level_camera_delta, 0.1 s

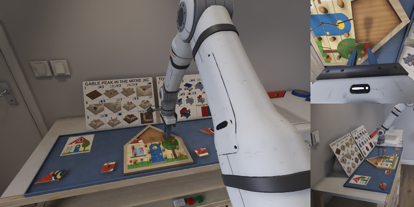R 59 489 600, 1 100 0, -23 0 97, 30. Camera 548, 0 47 89, 100 1 0

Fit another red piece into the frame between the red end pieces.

R460488474500500500500
